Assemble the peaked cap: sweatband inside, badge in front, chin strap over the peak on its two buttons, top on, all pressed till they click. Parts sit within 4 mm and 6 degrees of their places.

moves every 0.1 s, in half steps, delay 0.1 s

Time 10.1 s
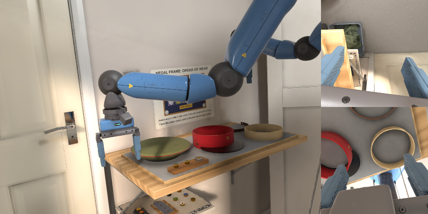C508 R600528568500600500595500531094e651492511 L467565431500600500405500469094e547511428

hold
B503504505
B509514518
L497502500 B516527534
B522538546
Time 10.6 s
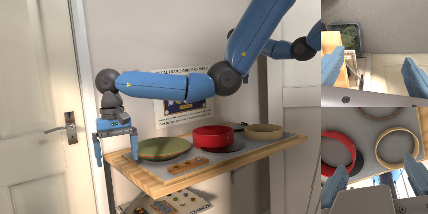C508 R593527567499600500594501535094e647492512 L464564425499600500406499465094e544511426

B525544552
B524543551
B520535543
B513523529
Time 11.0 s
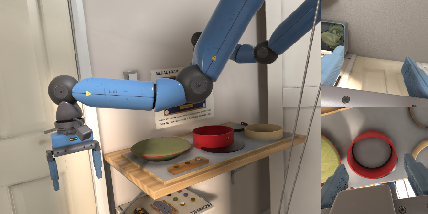C508 R541529559501600500586499550094e606492513 L439567397501600500413501450094e520511410

B505509513
hold
hold
hold
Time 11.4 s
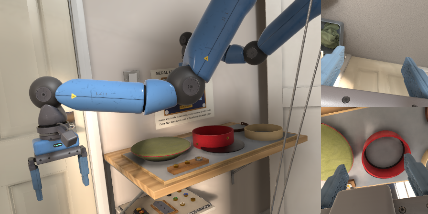C508 R540527556500600500585500552094e601492513 L441564392500600500415500448094e518511408

hold
hold
hold
hold
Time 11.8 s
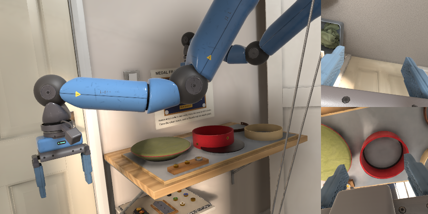C508 R537528557500600500585500552094e601492513 L439566392500600500415500448094e518511408

hold
hold
R513508501500498500460 L522496517500506500460 B500500500
R514520500500494500460 L536502534500512500460
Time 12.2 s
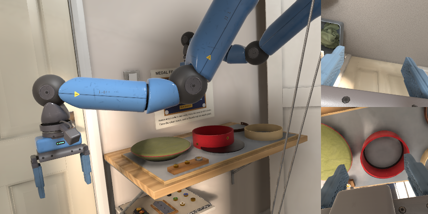C508 R540528557500600500585500553094e602493513 L442565394500600500414500450094e520512408

R521532499500490500460 L552506552501516502460
R529540498502486499500 L571504569501522502460
R542548499502484499460 L589502581501526502464
R548550501501484502460 L600502588501530502500
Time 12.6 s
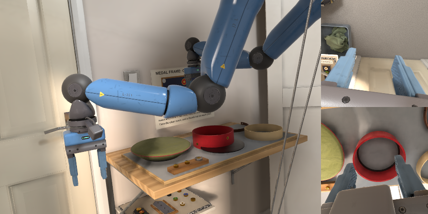C508 R544536556501600501580499560058e605498511 L454566405499600500408499462054e531518413

R548552501501484502473 L602502592503530501500
R545554500502484499500 L600502591502530499500
R542554499502484499500 L597504590502530499500
R542552499500484500500 L597506590503530501500
